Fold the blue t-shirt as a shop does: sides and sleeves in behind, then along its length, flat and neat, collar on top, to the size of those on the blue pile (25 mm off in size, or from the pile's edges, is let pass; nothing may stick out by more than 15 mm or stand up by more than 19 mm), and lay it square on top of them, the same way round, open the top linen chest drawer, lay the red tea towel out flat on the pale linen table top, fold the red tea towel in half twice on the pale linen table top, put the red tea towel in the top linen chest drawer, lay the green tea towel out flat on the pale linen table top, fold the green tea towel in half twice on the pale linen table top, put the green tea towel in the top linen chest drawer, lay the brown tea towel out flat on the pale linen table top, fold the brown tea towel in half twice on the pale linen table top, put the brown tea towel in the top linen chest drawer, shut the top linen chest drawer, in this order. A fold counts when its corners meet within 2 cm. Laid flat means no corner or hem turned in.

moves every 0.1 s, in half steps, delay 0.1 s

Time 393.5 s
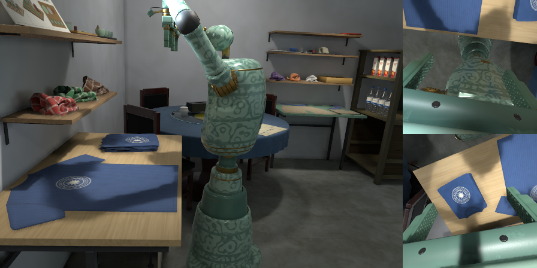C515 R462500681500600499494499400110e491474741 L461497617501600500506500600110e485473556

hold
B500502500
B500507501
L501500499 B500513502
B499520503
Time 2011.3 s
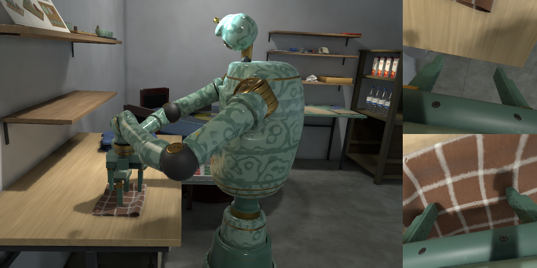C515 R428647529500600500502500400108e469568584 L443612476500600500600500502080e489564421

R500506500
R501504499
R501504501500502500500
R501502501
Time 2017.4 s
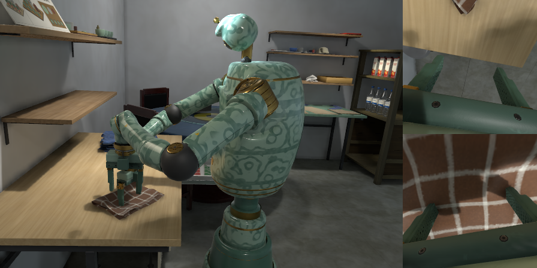C515 R434648532500600500534500594108e470570590 L443612476500600500600500502080e489564421

R501502501499474501500
R501502501500474500500e499494501
R500502503500476500500
R500502503499478501500
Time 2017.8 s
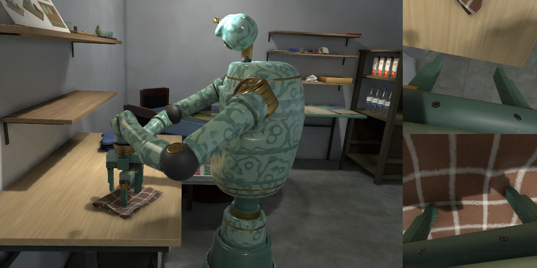C515 R435648532501600501516499599108e470569590 L443612476500600500600500502080e489564421

R501502501499480501500
R501502501499480501500
R501502501499482501500
hold
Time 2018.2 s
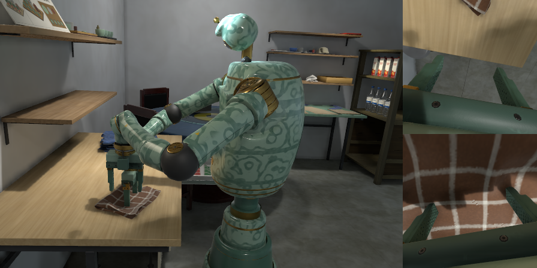C515 R435648532500600501502499600108e470569591 L443612476500600500600500502080e489564421

hold
R500490500
R500478500
R499472501
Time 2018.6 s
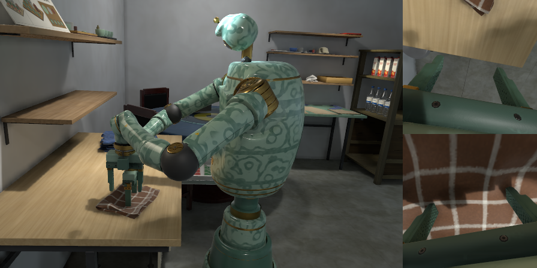C515 R435647532500600500499500600108e469568592 L443612476500600500600500502080e489564421

R500472500500498500500
R500474500
R501474501500502500500 L501500501
R503476503500512500500
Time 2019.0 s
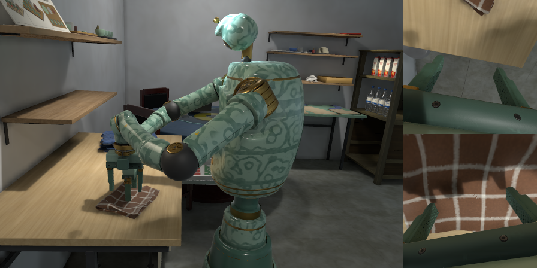C515 R435641532500600500498500600108e468566594 L443612476500600500600500502080e489564421

R503476506499524499496
R503476511499532499500
R503478514501534499500 L501498501
R508478518501536499500
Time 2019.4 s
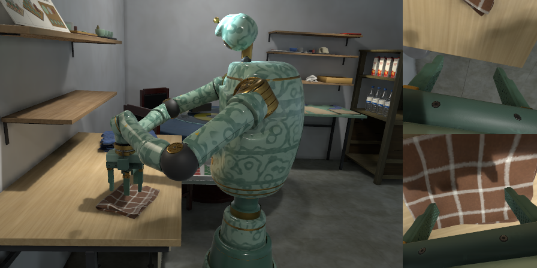C515 R435636534500600500517501599104e467563597 L443612476500600500600500502080e489564421

R508478524500536500496
R508478527500536500500 L500500503
R508480527500536497500 L499500504
R509482528500536497500 L499500507
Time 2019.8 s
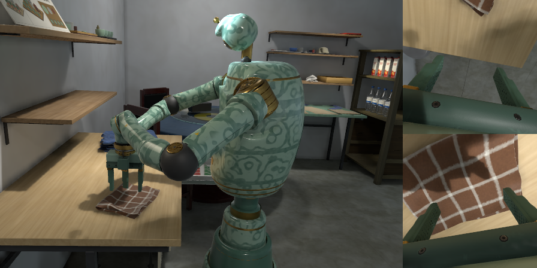C515 R437632539499600500542500591100e466560603 L443612477500600500600500502080e488564421

R508480530500536500496 L499500507500500500503
R509480528500536500500 L497500511
R509482525501536499500 L496502513
R509484522500534497500 L493502516
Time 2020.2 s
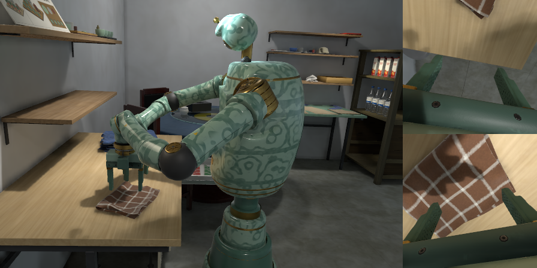C515 R438628544499600500565501576096e467557610 L443613479500600500600500502083e487564423

R508482521499534499500 L493504519
R509484520500532500500 L493504521
R509484520501530499497 L492504523500500500503
R509484517501528499500 L489502526
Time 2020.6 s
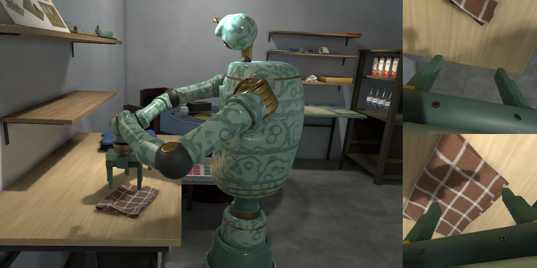C515 R440624549499600500582501558096e467554615 L441614483500600500600500502083e485565427

R507486515500528500500 L489504529500500500503
R507486515500530500500 L490504531
R509486517500530500500 L490504531
R509486514500528497500 L488506533
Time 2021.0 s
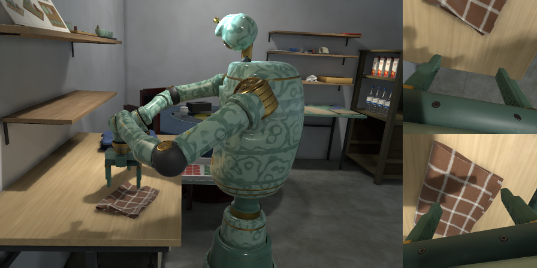C515 R441621552499600500592501538093e468551619 L439615489501600500600499502087e481566433

R509488514500528497500 L487506534
R509488514500530500497 L485506536
R509488514500530500500 L487506537501500501503
R509488514500530500500 L487506537
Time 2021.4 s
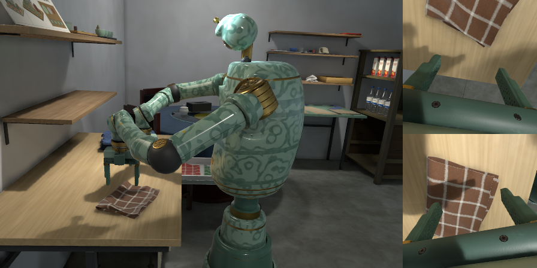C515 R443619555499600500598501517090e469549622 L435616496501600500600499502088e478567440

R509490511500526500500 L485506536e490510537
R507494507501516499500 L492504523
L499500510
hold
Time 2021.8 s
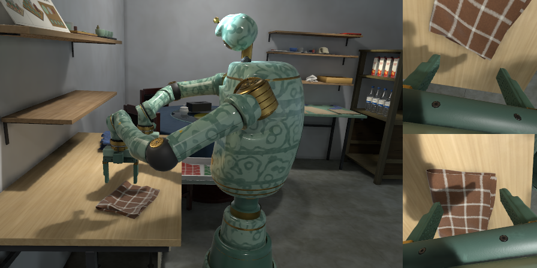C515 R445617557500600500600500502090e469547624 L433617502500600500600500502090e476568445

hold
R489520495500506500495 L492522512500506500495
R479542491499514501490 L485544524500512500490
R474552489500516500500 L484552529500516500500
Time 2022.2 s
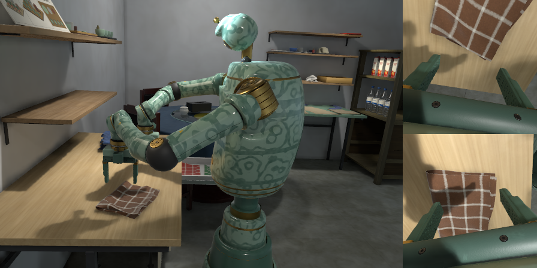C515 R443620557500600501600500499080e469550621 L432620504500600500600500499080e476570449

R477548489500514500495 L485548524499516501495
R481546491499514501500 L486546520499516501500
R484544493499516501495 L489544517500516503495
R489542495499516501500 L493542513501516501500
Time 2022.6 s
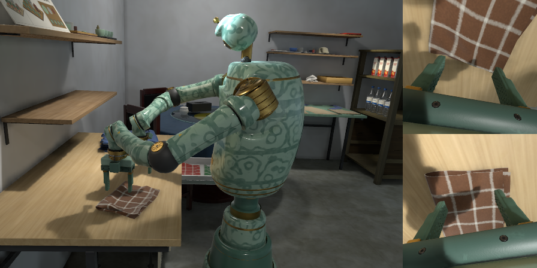C515 R438631555500600500599500488070e469556617 L428631509501600500599499487070e477574456

R493540496500514500500 L496540507500514500500
R497540497500508500500 L497540503
R501540499 L500540500
R501534501 L501536501
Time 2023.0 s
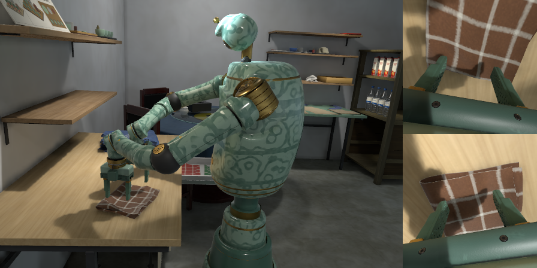C515 R437640554500600500598500480070e469561614 L428640510501600500598499480070e478577460

R501530501 L501530501501502501500
R500522500 L500522500
R501518499 L501516499
R501514499 L500514500
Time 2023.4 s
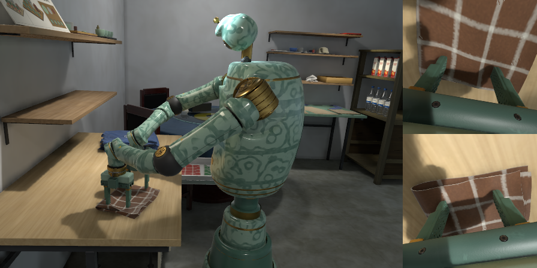C515 R437646554500600500598500480070e470564612 L428646510500600500598500479070e479579461

R500512500e500500497 L500512500
R500508500 L500508500
R500504500 L501504501
hold
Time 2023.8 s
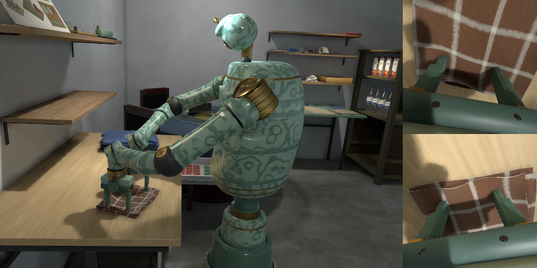C515 R437648554500600500598500480070e470564611 L428648510500600500598500479070e479579462

hold
hold
L501500499
L501500499500498500500
R500502500500498500500 L504502498500496500500
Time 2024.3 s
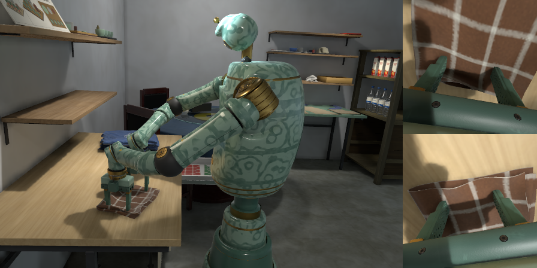C515 R437648554500600500598500480070e470564611 L428648510500600500598500479070e479579462

R497502500500494500500 L507504498500494500500
R497502500500492500500 L508502497500492500500
R496502499499492501500 L510502496500490500500
R496502499499490501500 L513502495500490500500
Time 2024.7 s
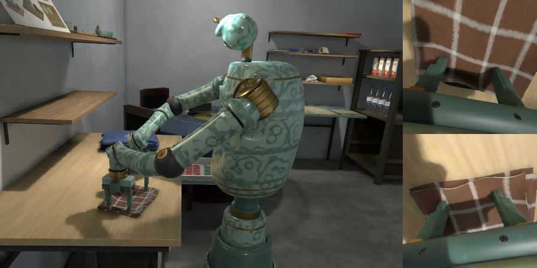C515 R436648554500600500599500484070e470564611 L429648510500600500599500485070e480580461

R496502499500490500500 L513502495500490500500
R496502499500488500500 L513502495500490500500
R494502497500488500500 L513502495500488500500
R494502497500488500500 L514502497500488500500
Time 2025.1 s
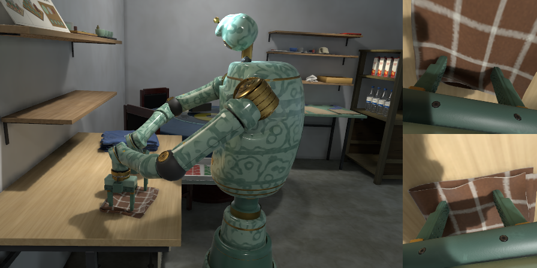C515 R435648554500600500600500492070e470565610 L432648509500600500600500492070e482581458

R494502497500490500500 L514504497500490500500
R496502499500490500500 L511504497500490500500
R496502499499492501500 L511502497499492499500
R496502499499492501500 L510502498500492497500
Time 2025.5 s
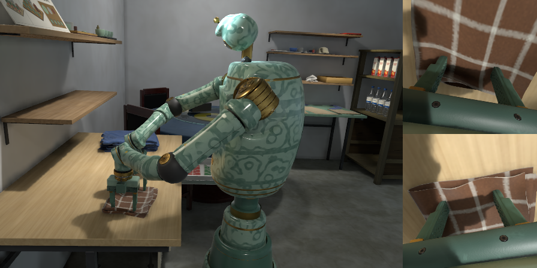C515 R435648553500600500600500499070e470565610 L434648509500600500600500499070e483582457

L507502498
L504502498500498500500
hold
hold
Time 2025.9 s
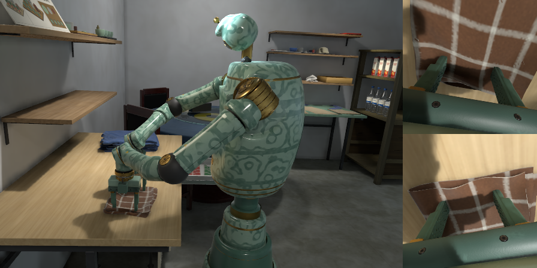C515 R434648553500600500600500501070e470565610 L435648509500600500600500502070e483582456

hold
B493500500
B478499500
B463498500
R513502501 L511502500 B452498499
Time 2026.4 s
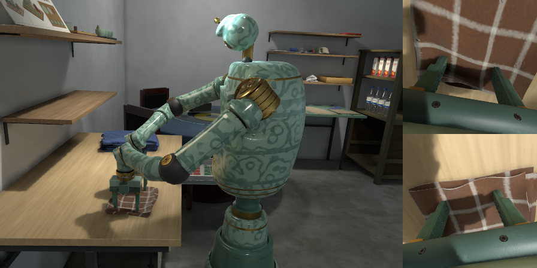C515 R439648553500600500600500501070e478565610 L440648509500600500600500502070e491582457

B446498499
B446498499
B452498500
B463499500
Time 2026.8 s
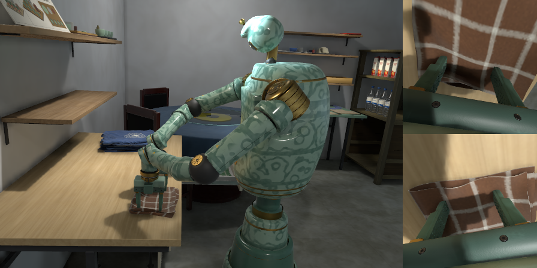C515 R462648555500600500600500501070e500565611 L463648511500600500600500501070e513582458

B479499500
hold
hold
hold
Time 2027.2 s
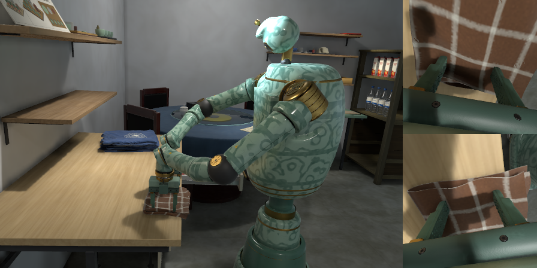C515 R470648555500600500600500501070e506565612 L471648511500600500600500501070e518582459

hold
R500500500 L500500500
hold
hold
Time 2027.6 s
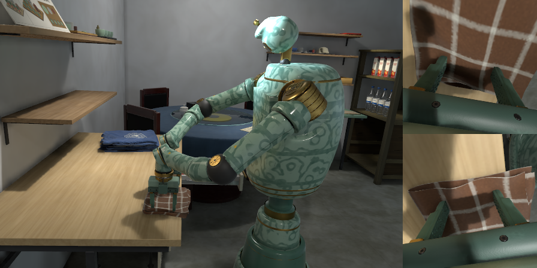C515 R470648555500600500600500501070e506565612 L471648511500600500600500501070e518582459

hold
R500500500 L500500500
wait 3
R503500500 L503500500
R506500500 L506500500
R508502500 L506500500
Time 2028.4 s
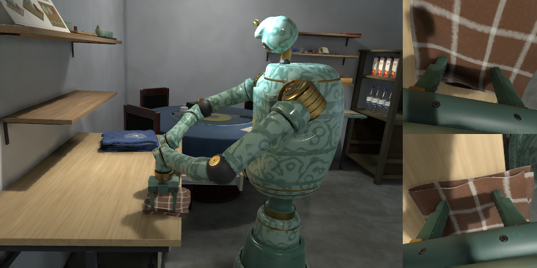C515 R470648555500600500600500501070e506565612 L471648511500600500600500501070e518582458

R508502500 L507500501
hold
L503502500
R503500500
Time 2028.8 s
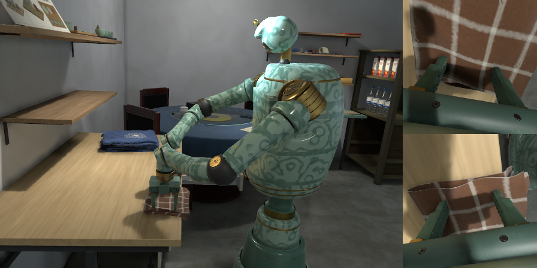C515 R471648555500600500600500501070e506565613 L472648511500600500600500501070e519583458

hold
hold
R500490500 L501488499
R500478500 L501476499
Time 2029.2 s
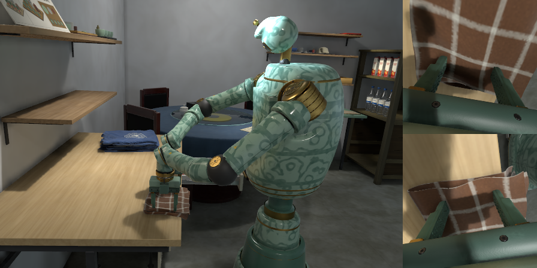C515 R471648556500600500600500501070e506564613 L472648511500600500600500501070e519582457

R500472500 L500470500
R501472501 L500470500
R501472501 L500472500
R501472501501498501500 L500474500500500503500
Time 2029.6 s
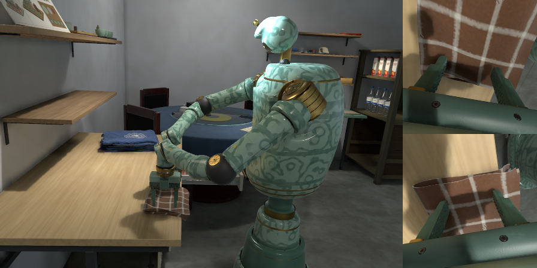C515 R471642556500600500600500501070e505561615 L472642511500600500600500501070e517580456

R501472501502498510500 L501472499500500511500
R504472501501500520500 L506470497501500520500
R511470503499500524500 L513470495499500524500
R518470504498500526500 L518470495499500527500
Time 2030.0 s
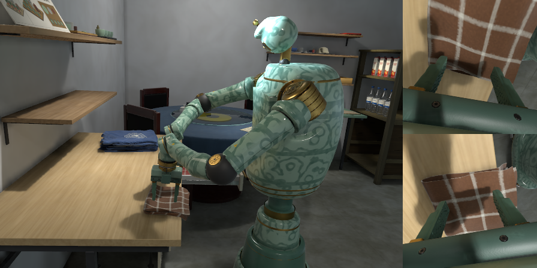C515 R472636556490599500599510502070e505558620 L472636511490599500599510501070e519580450

R523472505499500527500 L521472495499500527500
R527474506501500525503 L525474494499500524503
R528480505501500525500 L528482494499500524500
R528486505501500525500 L528488494498500526500
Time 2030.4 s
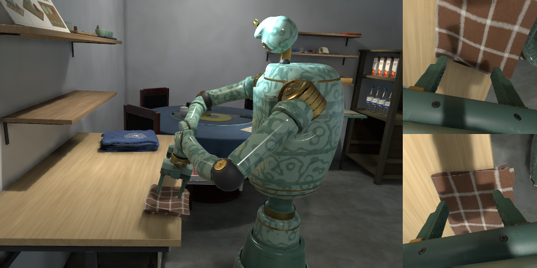C515 R477630557471596499596529502073e508557626 L477630509471596500596529501073e523582443

R534494505499500527500 L531494494499500530500
R537498505499502530497 L537500493498500531497
R543502505499502533500 L544502495499500533500
R547504506499500533500 L549504494499500533500
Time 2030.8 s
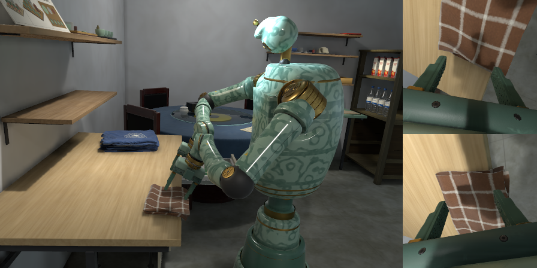C515 R484629558451587499587549501070e511562628 L484629508451587499587549501070e531586439

R548508507499500533500e524544501 L549508494499500533500
R544510506501500534500e525548494 L547508495499500533500
R535510503501502534500e528550491 L537510496498500534500
R526510502499502533497 L525510497498500534497
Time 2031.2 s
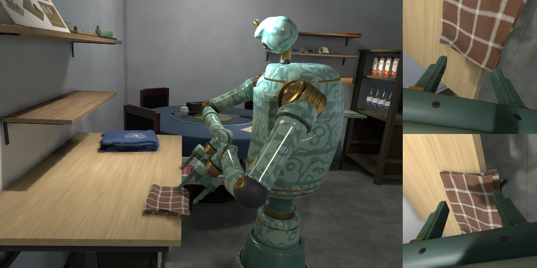C515 R493631559431573499573569501070e517572628 L494630507432573499573568501070e540590436

R516514501499500527500 L514514500499500530500
R508520500501500523500 L508518500501500523497
R504526501501500523500 L506524500499500521500
R504532501499500521500 L504530498499500521500
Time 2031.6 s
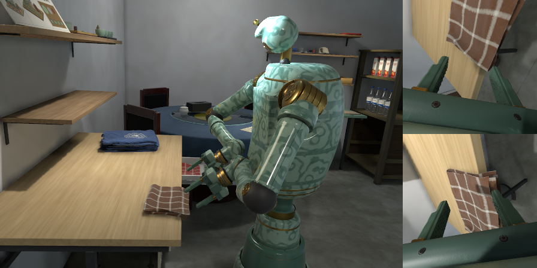C515 R496634559418558499558582501067e522580625 L497634507418558499558582501066e544593436

R504536501499500521500 L503538500499500521500
R501540501501500520497e515530476 L501542499499500521500
R500546500501500520500e513530471 L500544500501500520500
R500546500501500520500e516530471 L500544500501500520497
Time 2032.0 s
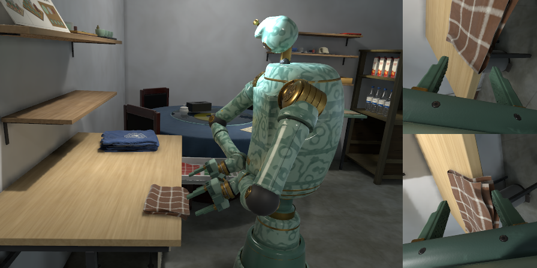C515 R497642559410544498544590501064e525586621 L497642507410544498544590500066e546596440

R500528500 L501528501500500511497
R503510500500500503500
L500500500500500500500
hold
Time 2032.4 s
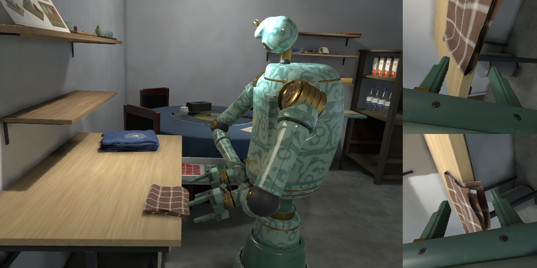C515 R497647559407537498537593501064e527589618 L498647507407538498538593501063e547598442

hold
hold
R486504500 L487500499
R473510499 L477500498
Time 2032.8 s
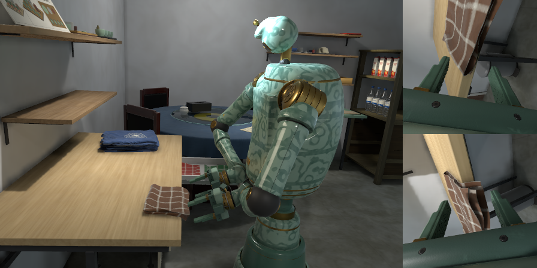C515 R496648559407538498538593501064e526588618 L497647507407537498537593501063e546597442

R466512498 L472500498e479490502
R466512498500500500497 L473502499
R467512499 L473500499
R469510501500500500495 L474500498500500500493
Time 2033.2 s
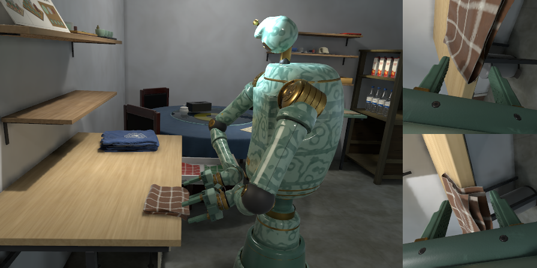C515 R488650559407537499537593501061e523587616 L491648507407537498537593501063e543596443

R480500501 L482500499
R492490500500500500494e489488500 L492500500500500500494
R497484500 L497500500
R497482500500500500492 L497498500500500500493
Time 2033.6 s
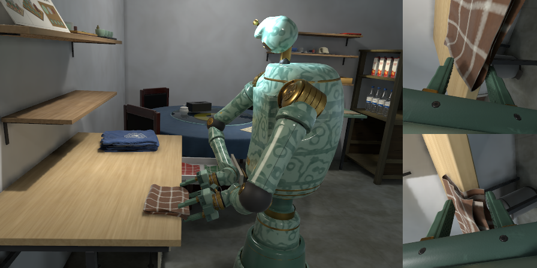C515 R485649559407537499537593501050e521585615 L488648506407537498537593501050e541595443

R499486501
R501492501500500500493 L501496501500500500492
R503494500 L503494500
R504494498500500500493 L504494498500500500493
